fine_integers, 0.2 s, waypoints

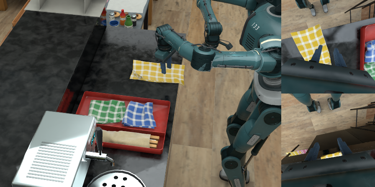R 294 2 83, 0 1 -100, 0 100 1, 60. L 495 89 102, -10 1 -99, 45 89 -4, 38. Base. Camera 406 1663 1359, 10 -74 -67, -99 -14 1
29393,164,8339,52,31377,87,6030,49524,8937,10224,-7064,-29560,224,3813,0,0,0

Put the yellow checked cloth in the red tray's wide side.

30294,-788,8220,-2516,29832,-1299,5730,48627,8882,10221,-9232,-30382,-1034,4113,-6,1,-1
